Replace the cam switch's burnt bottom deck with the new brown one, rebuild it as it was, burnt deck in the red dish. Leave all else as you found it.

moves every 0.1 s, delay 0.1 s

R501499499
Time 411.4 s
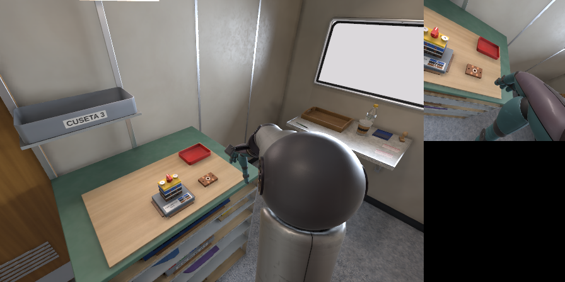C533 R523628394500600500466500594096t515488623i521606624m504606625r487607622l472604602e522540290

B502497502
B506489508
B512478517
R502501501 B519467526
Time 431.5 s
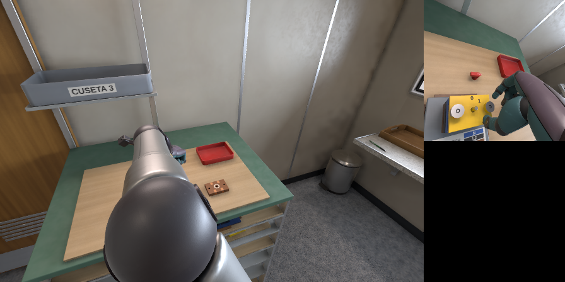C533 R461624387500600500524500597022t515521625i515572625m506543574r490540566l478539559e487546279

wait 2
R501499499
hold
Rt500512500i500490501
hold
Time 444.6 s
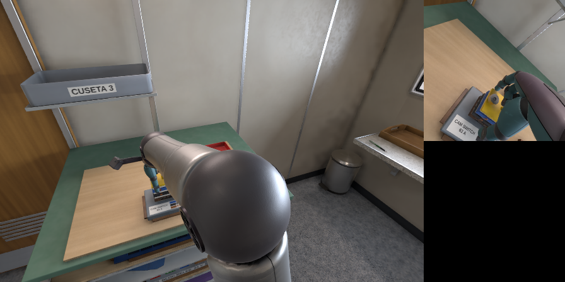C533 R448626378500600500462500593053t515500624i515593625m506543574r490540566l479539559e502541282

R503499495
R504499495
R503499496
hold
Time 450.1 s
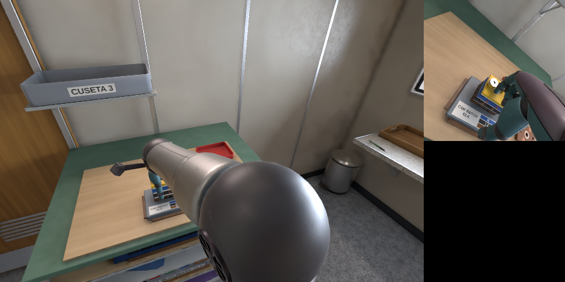C533 R454626372500600500466500594050t515500624i514586626m506543574r490540566l479539559e507539277

R488499502i502506500
R487499496i503505499
R488499492
R492499488i503499500
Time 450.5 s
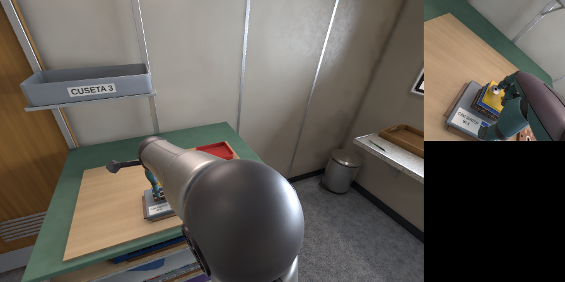C533 R450626374500600500467500594055t515500624i513596625m506543574r490540566l479539559e504540278

R497499486i503496501
R504499487i501494502
R508499488i500492502
R512499491i499490502
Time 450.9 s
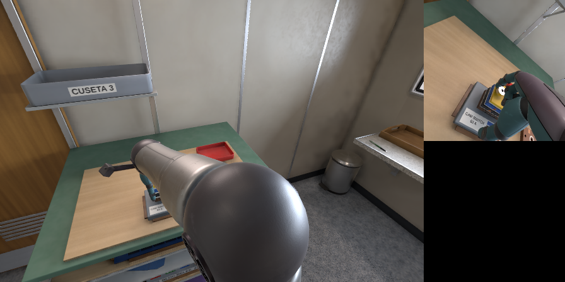C533 R448626370500600500466500594057t515500624i517600624m506543574r490540566l479539559e505540277

R515500495i498489502
R518500501i498490501
R518500506i496490501
R517501511i495494500
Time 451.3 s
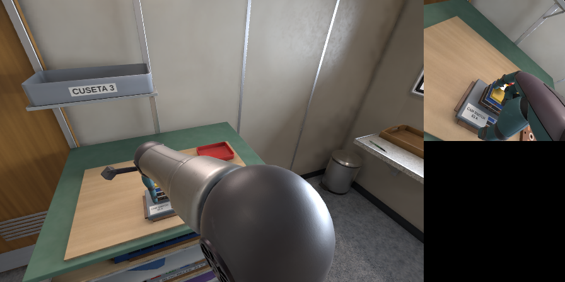C533 R450625368500600501465499594053t515500624i521593626m506543574r490540566l479539559e509539276

R510501515i495500499
R500500514i495504499
R493500511i496505499
R489499506i498508499
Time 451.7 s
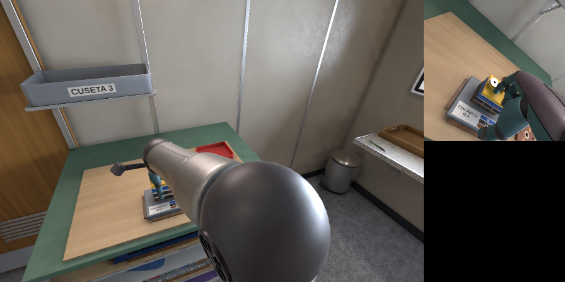C533 R454626372500600500466500594049t515500624i514584626m506543574r490540566l479539559e507539277

R487499502i500509499
R487499497i501508499
R487499492i502505500
R492499489i503501501
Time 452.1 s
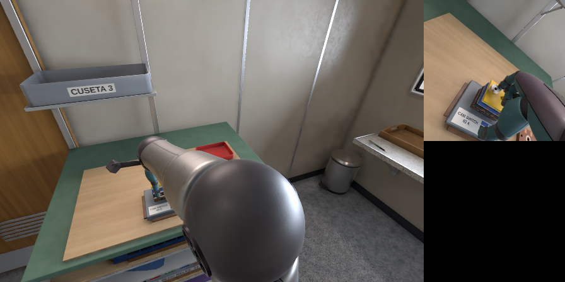C533 R450626374500600500467500594054t515500624i511595624m506543574r490540566l479539559e504540278

R496499486i504497501
R502499486i503494502
R507499487i502491502
R512499491i501489502
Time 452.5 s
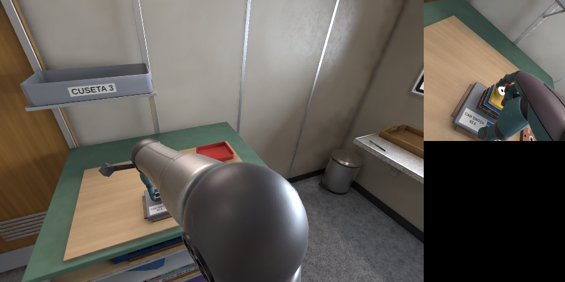C533 R448626370500600500466500594058t515500624i515602624m506543574r490540566l479539559e505540277

R516500495i499487502
R518500500i498487501
R518500505i495488501
R517501511i493490500
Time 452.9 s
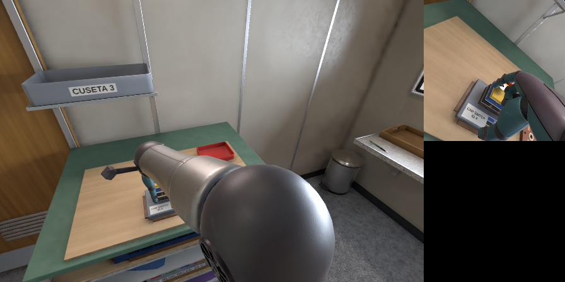C533 R450625368500600501465499594054t515500624i522595626m506543574r490540566l479539559e509539276

R511501515i493498500
R501500514i496503500e486503506
R493500511i499506500
R489500506i500508499
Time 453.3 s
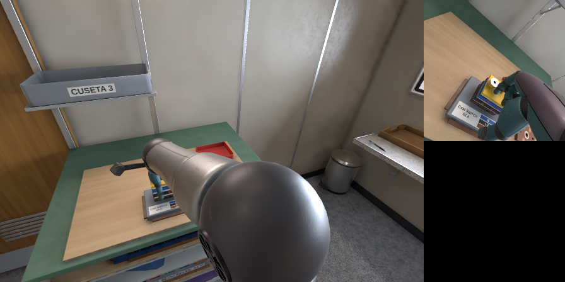C533 R454626372500600500466500594049t515500624i514585626m506543574r490540566l479539559e507539277

R488499502i501508499
R490499499i503507499
Ri504504500
hold
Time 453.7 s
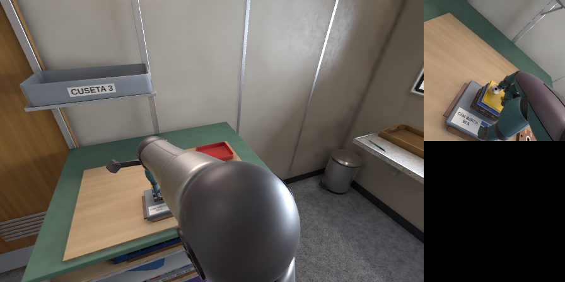C533 R450626374500600500467500594054t515500624i513595625m506543574r490540566l479539559e503540278

Ri502498501
hold
Ri500496501
Ri500495500
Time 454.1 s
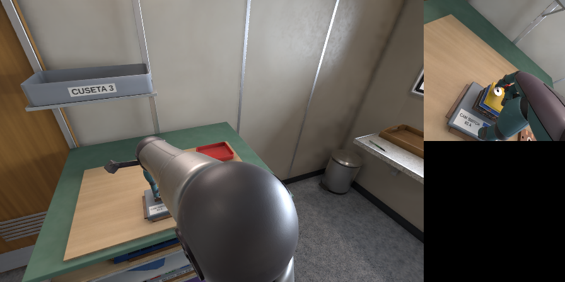C533 R450626374500600500466500594055t515500624i516597625m506543574r490540566l479539559e503540278

R500499497
R497499495i499494500
R495499491i499494501
R496499488i499493501
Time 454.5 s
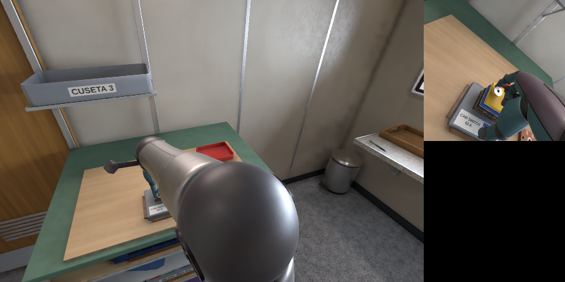C533 R449626373500600500466500594055t515500624i516597624m506543574r490540566l479539559e503540277

R500499487i499492502
R506499488i499491502
R511499491i498493501
R514500495
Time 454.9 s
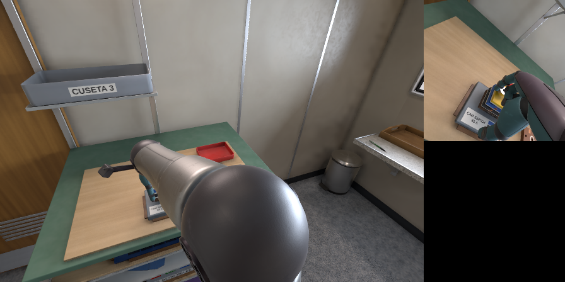C533 R448626370500600500466500594052t515500624i516591626m506543574r490540566l479539559e505540276

R515500495i497500499
R512500492i498503499
R516500493i499505499
R526500500i500505500
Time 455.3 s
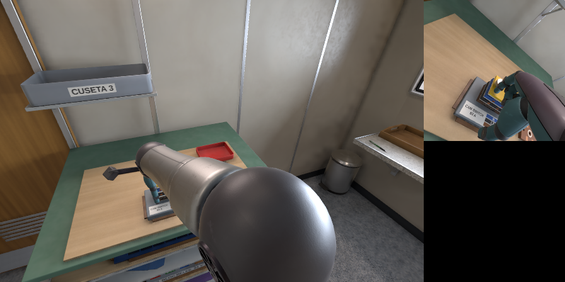C533 R452626367500600500466500594050t515500624i514588626m506543574r490540566l479539559e508539274

R537500510i501504500
R543499517
R538499520
R527499520
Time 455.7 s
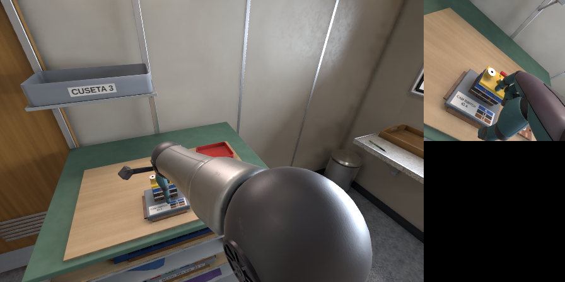C533 R462626369500600500466500594053t515500624i515593626m506543574r490540566l479539559e513538274

R515499518
R508500517
R502500516i499505499
R496500514i499508499
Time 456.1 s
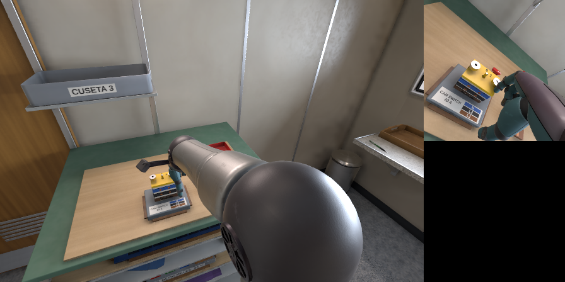C533 R469626376500600500466500594050t515500624i515587626m506543574r490540566l479539559e512538276

R490500510i500509499
R486500504i501509499
R486499499i502506499
R488499494
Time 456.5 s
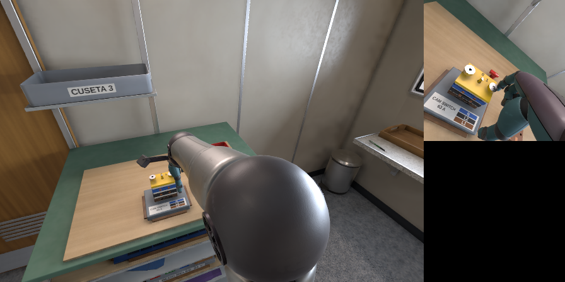C533 R467626379500600500467500594054t515500624i514596625m506543574r490540566l479539559e508539279

R491499491i501499500
R495499488i501497500
R500499487i500495501
R505499487i500493501
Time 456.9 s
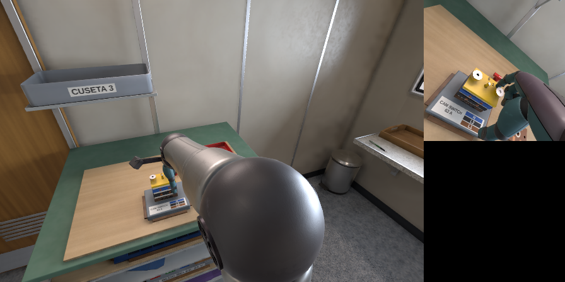C533 R463626377500600500466500594057t515500624i515600624m506543574r490540566l479539559e508539278

R510500490i499493501
R514500494i498490502
R517500498i497490502
R518500503i496489501
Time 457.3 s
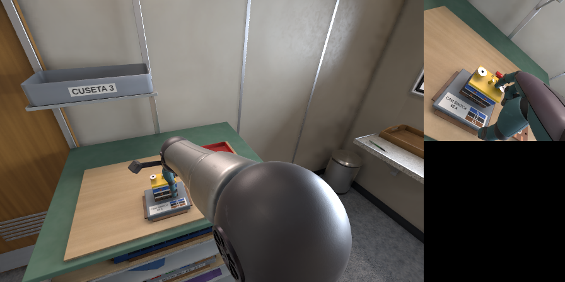C533 R464626374500600500465500594056t515500624i519599624m506543574r490540566l479539559e511538276

R518500508i494487501
R516500513i491486501
R513501516i489487501
R508502518i487490500
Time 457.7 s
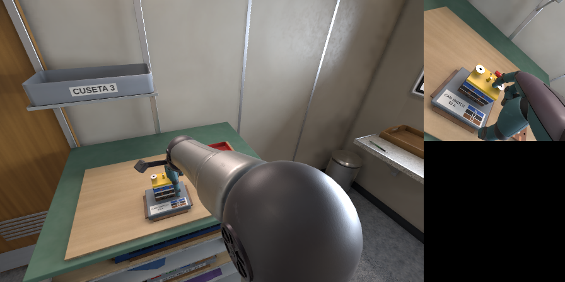C533 R467625375499600500463499593053t515500624i525594626m506543574r490540566l479539559e513538276

R503503516i486499499
R492502510i491510499
R486500501i495512499
R485500495i496513498
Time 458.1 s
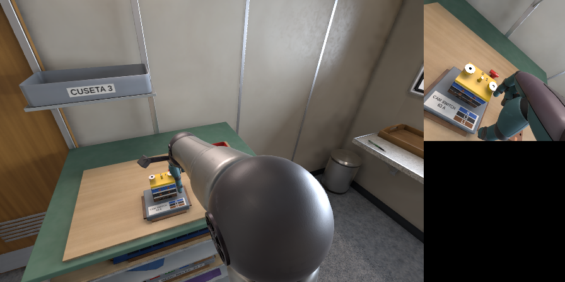C533 R467626379500600500466500594047t515500624i513580626m506543574r490540566l479539559e508539278

R486500490i497510498
R490500487i499503499
R498499486i500497500
R504499487i501493501
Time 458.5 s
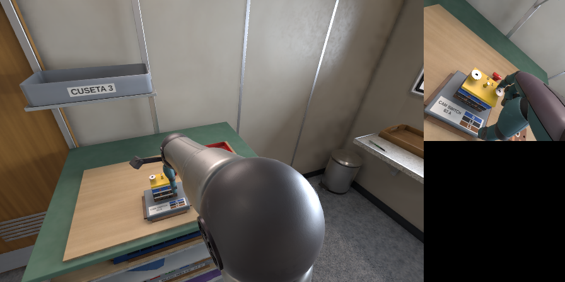C533 R463626377500600500467500594057t515500624i511601623m506543574r490540566l479539559e508539278

R510499489i502490502
R514499492i502485503
R517499496i500482504
R519499501i497480503
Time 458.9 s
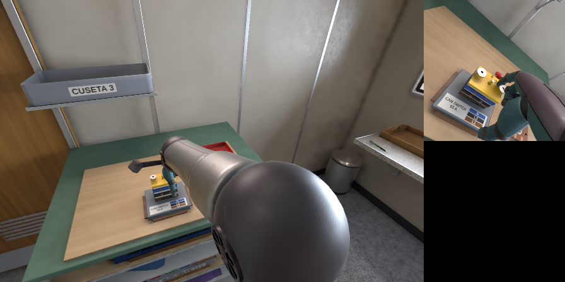C533 R464626374500600500465500594059t515500624i517605622m506543574r490540566l479539559e511538275

R518500508i495481502
R517501514i492485501
R509502517i495497500
R496500513i499506500
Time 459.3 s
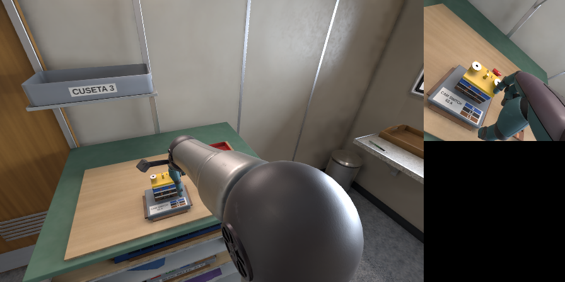C533 R469626376500600500465500594048t515500624i515584626m506543574r490540566l479539559e512538276

R490500508i501509499
R488499504i502510499e487503503
R486499499i503509499
R486499494i503506500
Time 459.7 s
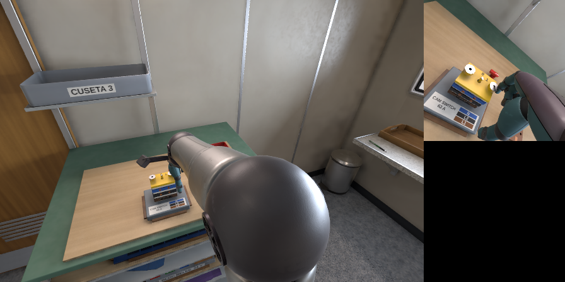C533 R467626379500600500467500594052t515500624i513590625m506543574r490540566l479539559e508539279

R489499490i504502500
R494499487i503498501
R500499487
R505499488i500495501
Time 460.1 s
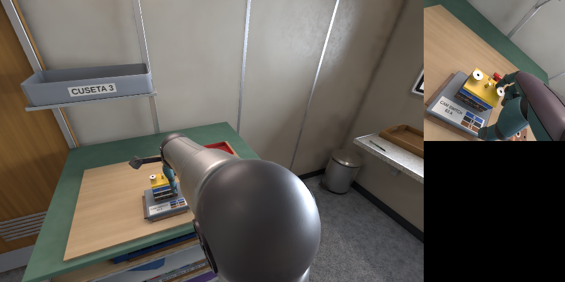C533 R463626377500600500466500594056t515500624i517599624m506543574r490540566l479539559e507539277

R510499491i499494501
R514499494i498493501
R516499498i498492501
R518500503i495492501
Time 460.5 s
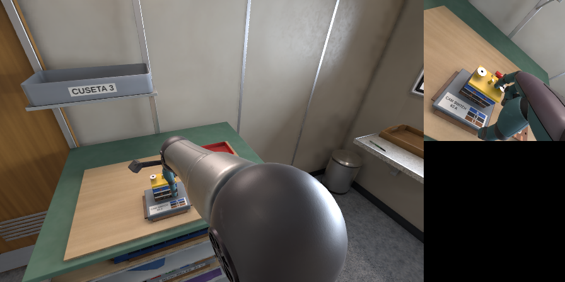C533 R464626374500600500465500594055t515500624i520598625m506543574r490540566l479539559e511538275

R517500508i493490501
R515500514i491492500
R510502517i491499499
R498500516i495505499
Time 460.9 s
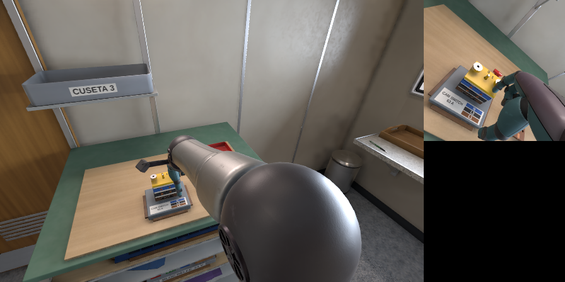C533 R468626375500600500465500594049t515500624i517584627m506543574r490540566l479539559e512538276

R491500510i498506499
R488499504i500506500
R487499498i502505500
R488499494i503503500
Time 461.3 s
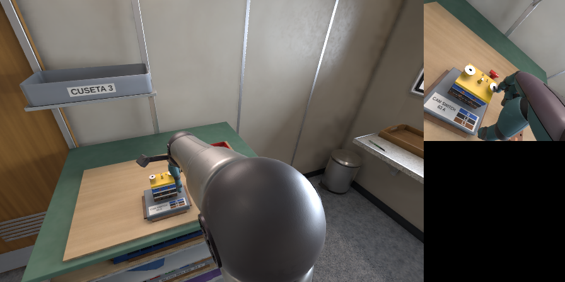C533 R467626379500600500466500594052t515500624i512591625m506543574r490540566l479539559e507539278

R490499490i504500500
R494499487i504497501
R499499486i503495501
R505499487i502492502
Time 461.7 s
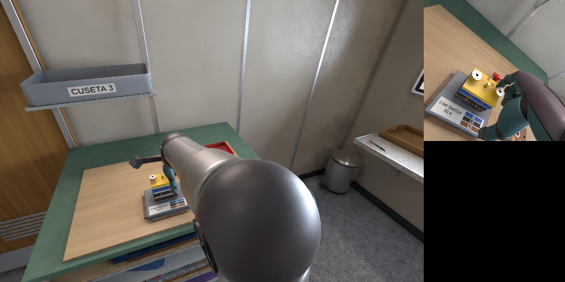C533 R463626377500600500467500594056t515500624i514599624m506543574r490540566l479539559e507539277

R510500490i501491502
R514500493i499490501
R516500498i498490501
R518500503i498492500
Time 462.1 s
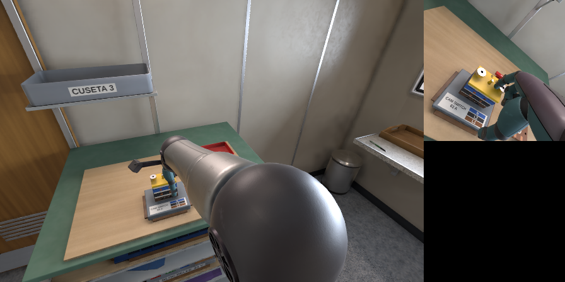C533 R464626374500600500465500594054t515500624i519595626m506543574r490540566l479539559e511538275

R516500506i496496500
R511499505i497502500
Ri496506500
Ri496507499
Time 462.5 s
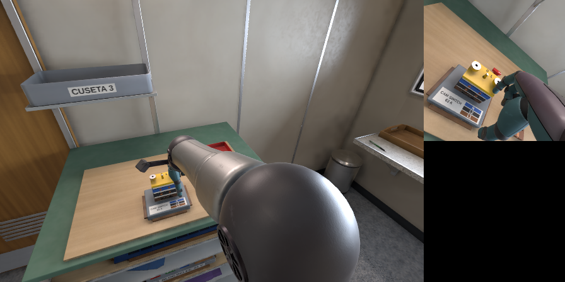C533 R468626375500600500466500594049t515500624i517585626m506543574r490540566l479539559e512538275

Ri496508499
Ri497508498
Ri498509499
Ri500509498
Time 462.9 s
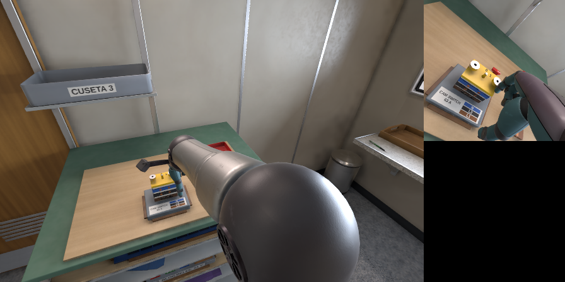C533 R468626375500600500466500594051t515500624i513589626m506543574r490540566l479539559e512538275

hold
R501499501i502508499
Ri502508499
hold
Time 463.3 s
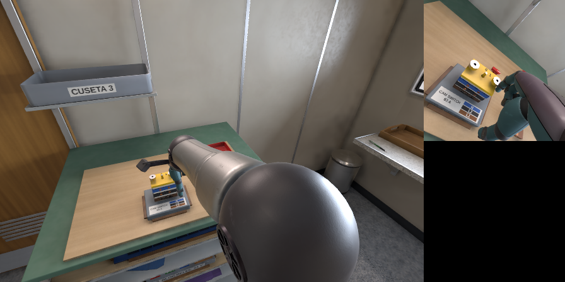C533 R469626375500600500466500594052t515500624i513591625m506543574r490540566l479539559e511538275

Ri503507499
hold
R499499502i503508499
R500499507i503508499
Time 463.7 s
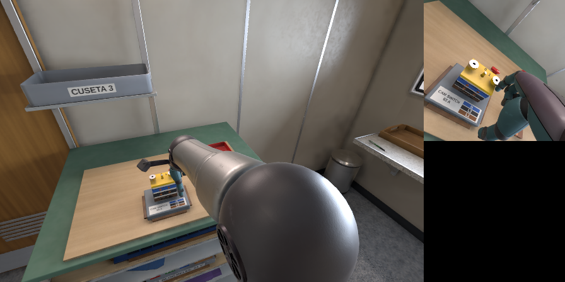C533 R469626375500600500467500594053t515500624i514592625m506543574r490540566l479539559e511538275

R499499512
R494499513i503508499
R490499511
R487499505
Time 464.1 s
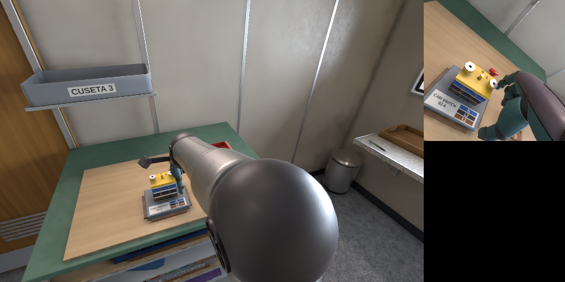C533 R468626378500600500467500594056t515500624i515599625m506543574r490540566l479539559e509539277

R488499500i501499500
R490499495i499494501
R492499492i498494501
R495499489i498495501
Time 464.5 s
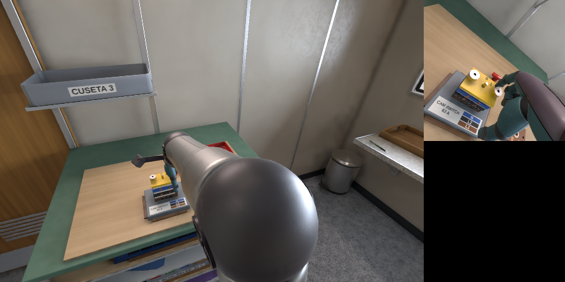C533 R464626379500600500466500594056t515500624i516598625m506543574r490540566l479539559e506539278

R499500487i499494501
R504499487i500492501
R510500489i499491501
R514500493i499490501
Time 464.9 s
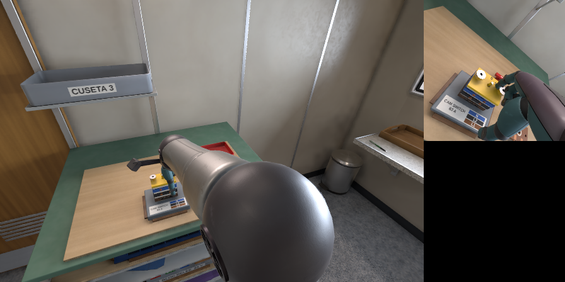C533 R463626375500600500466500594055t515500624i517598625m506543574r490540566l479539559e509539276

R517500497i497490501
R519500502i497491500
R519500507i496491500
R516501513i495497500
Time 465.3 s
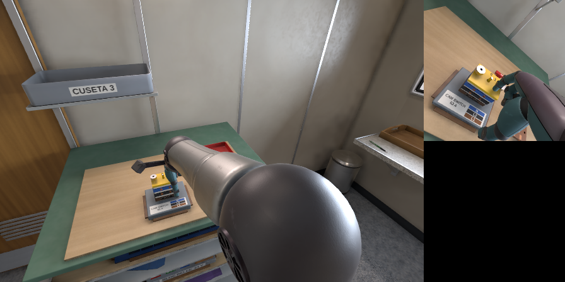C533 R467625374500600500465500594050t515500624i518587626m506543574r490540566l479539559e512538275

R506501515i496503500
R497500513i497504500
R492500510i498505499
R489499505i500505499
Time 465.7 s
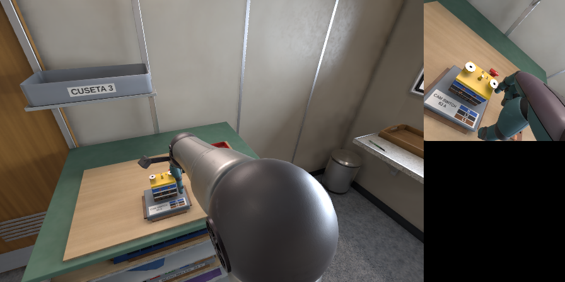C533 R468626379500600500466500594051t515500624i512589625m506543574r490540566l479539559e508539278

R488499500i501504500
R488499495i502502500
R491499491i502500501
R495499488i502497501
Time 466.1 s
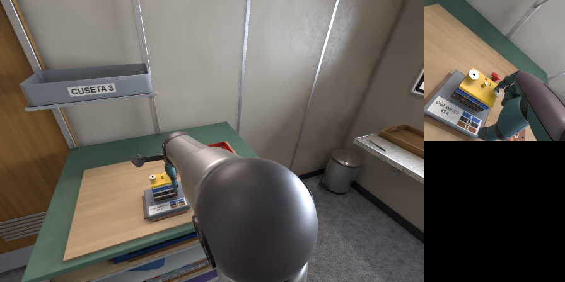C533 R464626379500600500466500594055t515500624i513597625m506543574r490540566l479539559e506539278

R500499487i502496501
R505500488i501493501
R510500490i500492501
R514500493i499493501
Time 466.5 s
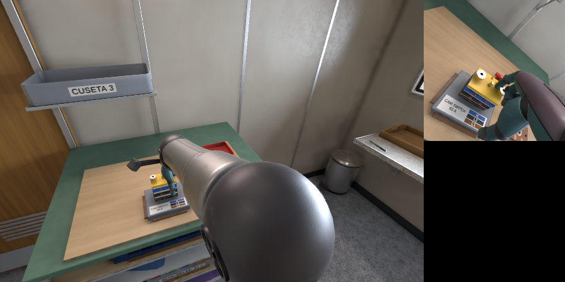C533 R463626375500600500466500594054t515500624i517596625m506543574r490540566l479539559e508539276

R517499497i498495500
R521500501
R521500507i497502499
R515500513i497504500
